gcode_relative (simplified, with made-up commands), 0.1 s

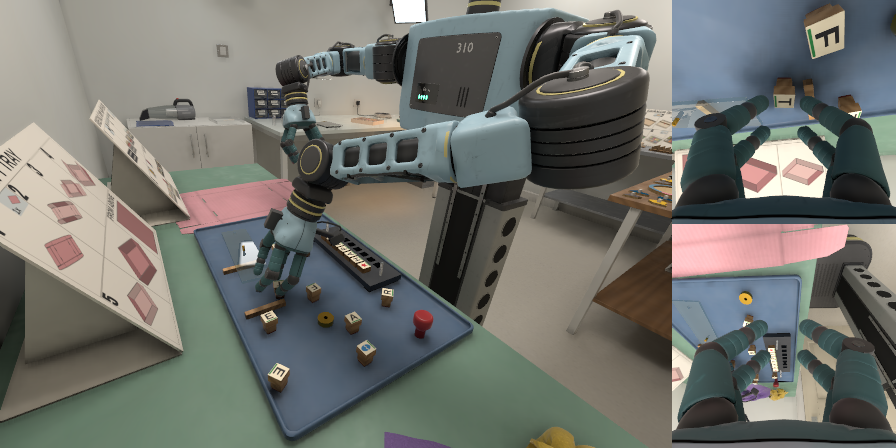R 307 -274 167, 0 34 -94, -100 0 0, 30, tips 19 -24 131, 19 23 131, -19 23 131, -19 -23 131. L 529 48 48, 41 -10 -91, 24 97 0, 30, tips 18 23 131, 19 -23 131, -19 -23 131, -19 23 131. Base. Camera 671 471 374, -49 -75 -44, -85 52 6

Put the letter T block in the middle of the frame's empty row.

T1 G91 G1 X0.0 Y0.0 Z0.0 A0.0 B0.0 C0.0 S30.5
T2 G91 G1 X0.0 Y0.0 Z-0.3 A0.0 B0.0 C0.0 S29.5
